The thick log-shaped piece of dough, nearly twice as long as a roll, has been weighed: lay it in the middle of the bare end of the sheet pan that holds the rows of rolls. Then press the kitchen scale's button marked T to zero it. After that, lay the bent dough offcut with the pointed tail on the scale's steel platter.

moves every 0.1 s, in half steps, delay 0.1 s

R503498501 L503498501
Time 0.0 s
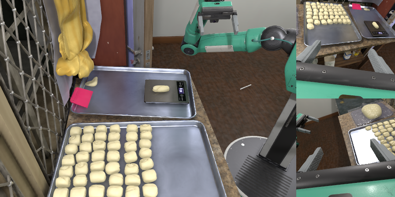C541 R565594450500541409400506503110e562653542 L618629368414540532533496594110e721679339

L503496501
L503494501
R504498500e503504494 L504488500e501490502
Re506506490 L504480500e503482501
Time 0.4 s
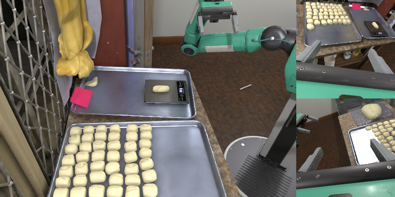C541 R564594450500541409400507503110e562653542 L617628368414540532533496594110e721679338

Re509508491 L504476500e501478502
Re510508490 L503474501e501476502
Re512506489 L503468501e500470500
Re515506490 L503464501e500466500
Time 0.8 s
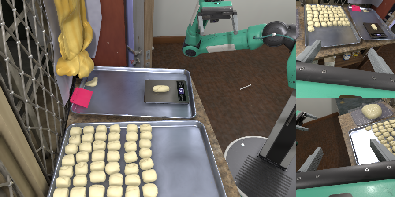C541 R565594450500541409400507503110e564654540 L618623368414540532533496594110e721674339

Re518506488 L503462501e500464500
Re521506489 L503458501e500460500
Re524504490 L504458500e500460500
Re524504490 L504456500e500458500
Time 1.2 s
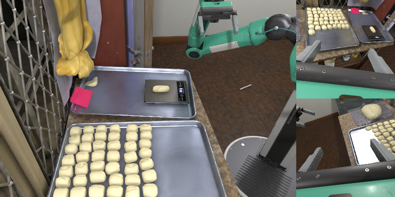C541 R564594450500541409400507503110e568656537 L617614368414540532533496594110e721666339

Re527502490 L503456501e500458500
Re528500492 L503456501e500460500
R505498502e528498494 L504458500e501462502
Re528498494 L504460500e501464502
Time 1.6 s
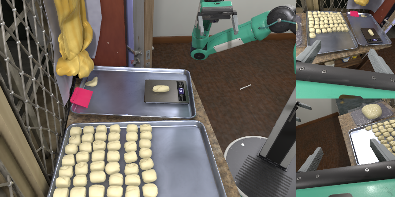C541 R564594450500541409400507503110e574656535 L617606368414540532533496594110e721656338

R504496500e527496495 L503464501e501466502
Re525496496 L503468501e500470500
R503496501e520496496 L503472501e500474500
Re517496498 L503476501e500478500
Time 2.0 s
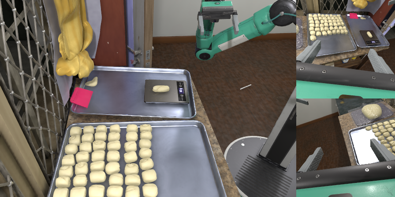C541 R565594450500541409400507503110e580656534 L618597368414540532533496594110e721649339

L504480500e500484500
R503496501 L504486500e500488500
L503492501
hold
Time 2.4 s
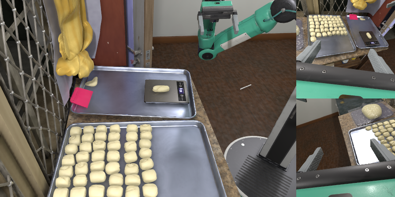C541 R565594450500542409400507503110e583655533 L618594368414540532533496594110e721645339

hold
hold
R493516508505510497500
R480534518510522493500
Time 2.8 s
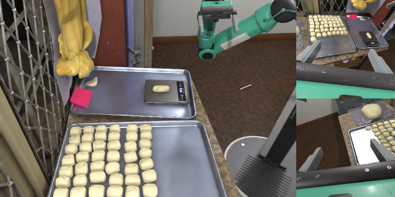C541 R564595450499542409400507504110e583655533 L617594368414540532533496594110e721644339

R474544523512526489500
R473548526515528490500
R470548525515530490500
R470548525515532490500
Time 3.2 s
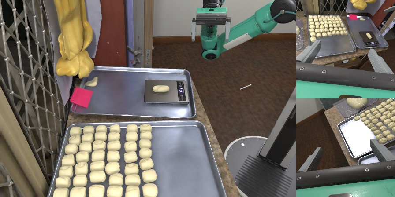C541 R558605455485552416404513525110e589658538 L617594368414540532533496594110e721644339

R471548527517530489500
R474548528514530488500
R471548527514530488500 L504498500
R473550526515530490500
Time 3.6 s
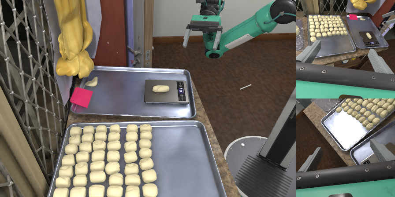C541 R551617461472563427414518548110e594659542 L617594368414540532533496594110e721644339

R474548528517530489500
R475548529515530490500
R472548528515530490500e509476538
R474548528514530488500e503468544
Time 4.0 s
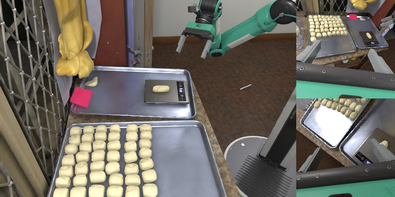C541 R544628466463573443429518568110e598659546 L618594368414540532533496594110e721644339

R475546529514530488500
R475548529515530490500
R474548528517530489500
R477548528517530489500e489472522
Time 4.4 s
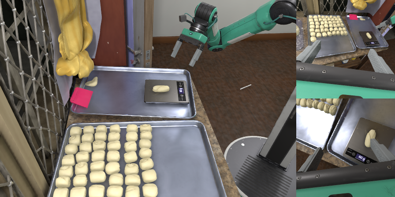C541 R538638472459581459446515583110e599654553 L618594368414540532533496594110e721644339

R477546528515530490500e486458533
R478546530514530488500e482464526
R479548529514528488500e476458524
R478544527515528490500e475458520
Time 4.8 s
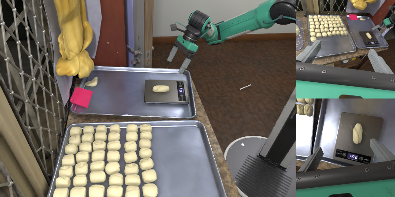C541 R531651479460590481470508595110e596648558 L618594368414540532533496594110e721644339

R483536523511524492500e477470508
R489526517508518494500e480474506
R497514511505510497500e487480505
R500502504
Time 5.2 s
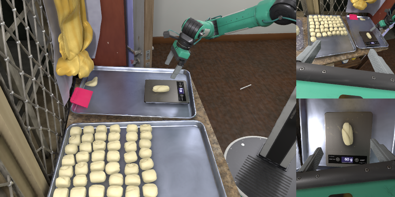C541 R527658483464593494486501599110e592640561 L618594368414540532533496594110e721644339

R503498501500500500500
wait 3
R504496500
R506494499
hold
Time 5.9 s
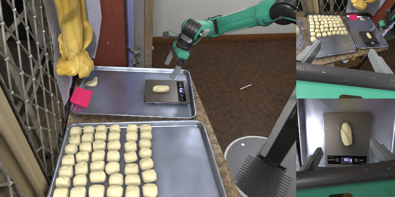C541 R527659484464593495487500599110e591639561 L618594368414540532533496594110e721644339

hold
hold
R491528500500502500477
R479560500500504500460
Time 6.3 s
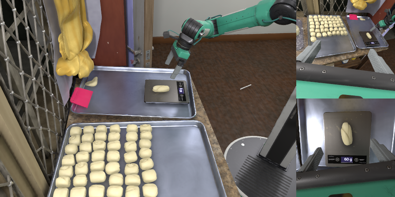C541 R527659483464593495487500599110e591639561 L618594368414540532533496594110e721644339

R474574498500504500461
R474574498500504500500
R479564500
R486552499
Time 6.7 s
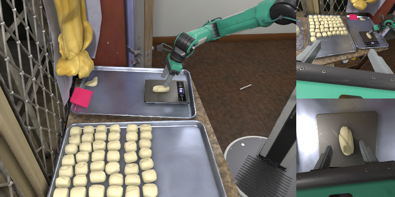C541 R521676483465593497490500600062e593642560 L617594368414540532533496594110e721644339

R488542499
R493534499
R497518499
hold
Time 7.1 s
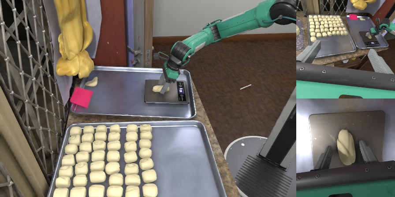C541 R519685483465593496490500600062e594645558 L618594368414540532533496594110e721644339

hold
R503496501500500500470
R503498501
hold
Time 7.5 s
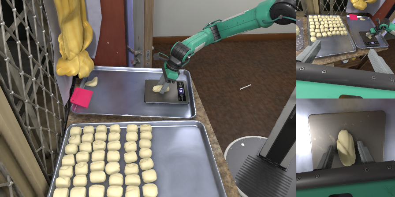C541 R519685483464593496490500600043e594645558 L618594368414540532533496594110e721644339

R503498501500500500497
hold
hold
hold
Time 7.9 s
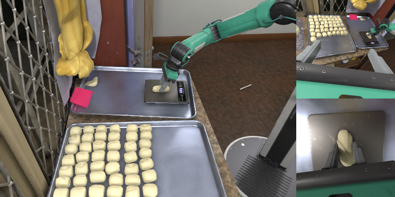C541 R519685483465593496490500600031e594645558 L618594368414540532533496594110e721644339

hold
R502486499500500500496
R502472499
R504462498
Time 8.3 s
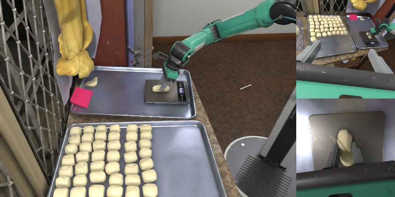C541 R518683482465594496490500600027e593645558 L618594368414540532533496594110e721644339

R506458494
R507456487
R506458486
R504472491
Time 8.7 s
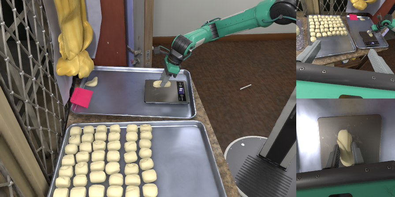C541 R519676481465593496490500600027e590642558 L618594368414540532533496594110e721644339

hold
R504496500
hold
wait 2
R512498467499496503500
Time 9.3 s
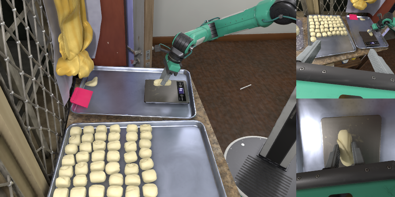C541 R519673480465594496490500600027e589641557 L618594368414540532533496594110e721644339

R521500432499492503500
R525500412501488502500
R527502402500486500500
R530502398498486501500e466528428
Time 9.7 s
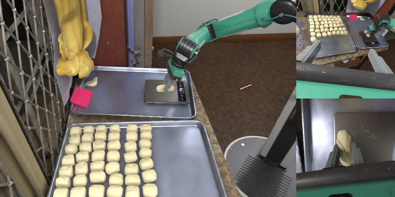C541 R522673470464593495486500599027e583642551 L618594368414540532533496594110e721644339

R531500397498486501500e473536419
R531500397498486501500e466518423
R531502397498486501500e462504425
R531502397498486501500e463500422
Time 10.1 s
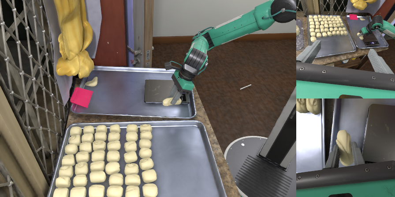C541 R529674444464593491474500597027e576647535 L618594368414540532533496594110e721644339

R530502398498488501500e468502419
R531502397498488501500e476510413
R531502397498486501500e476504413
R531500397498486501500e479500414
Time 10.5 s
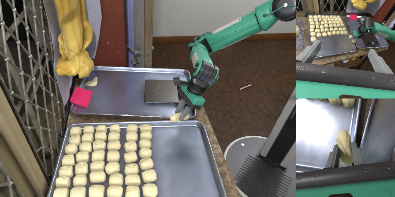C541 R535675424464593488466500594027e570648517 L618594368414540532533496594110e721644339

R530502398498486501500e479490414
R531512400500486500500e490496413
R526524409500486500500
R518542440
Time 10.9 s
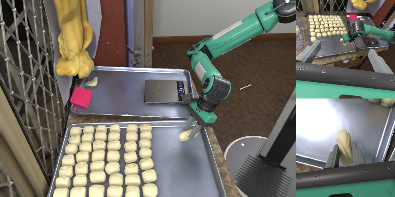C541 R542677398466593484455499589027e566647499 L618594368414540532533496594110e721644339

R509556475
R504550495
R502534504498500501525
R501514502
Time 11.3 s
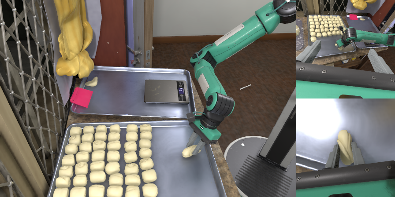C541 R544687390467593483452499588027e569651492 L618594368414540532533496594110e721644339

R503504501
R503500501
hold
hold
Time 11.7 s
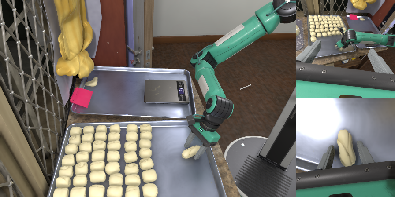C541 R544690390466592482452500588052e570651493 L618594368414540532533496594110e721644339

hold
hold
R502498504
hold
R501498502
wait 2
R507470505500504500500
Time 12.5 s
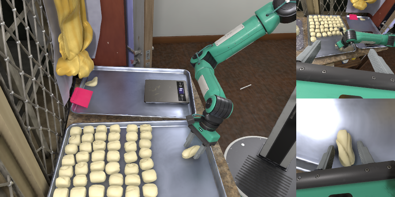C541 R544690390466592482452500588052e570651493 L618594368414540532533496594110e721644339

R514442513499510498497
R517430536499514498500e473468517
R518432563502518499500e463452540
R513454588501520497493e474460566
